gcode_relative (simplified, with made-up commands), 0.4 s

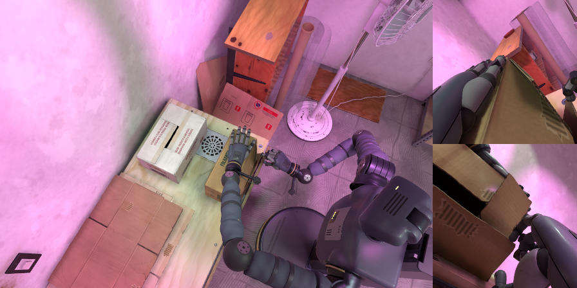R 455 -201 847, 92 2 -40, 40 1 92, 29, tips 17 19 107, 15 83 109, 6 44 75, -10 40 67, -21 39 60. L 546 -161 936, 9 -44 -89, -20 87 -45, 30, tips 56 -104 74, 26 -144 97, 4 -153 102, -18 -145 97, -40 -125 82. Base. Camera 438 310 2161, 17 -34 -93, -89 -45 0

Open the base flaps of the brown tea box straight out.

T1 G91 G1 X-1.6 Y0.1 Z-0.9 A0.0 B0.2 C-0.1 S8.2
T1 M100 (index) 1.4 -4.0 -2.2
T2 G91 G1 X0.0 Y0.0 Z0.0 A0.0 B0.0 C0.0 S32.1
T2 M100 (thumb) -1.0 -0.3 0.6
T2 M100 (little) -0.2 1.5 2.3
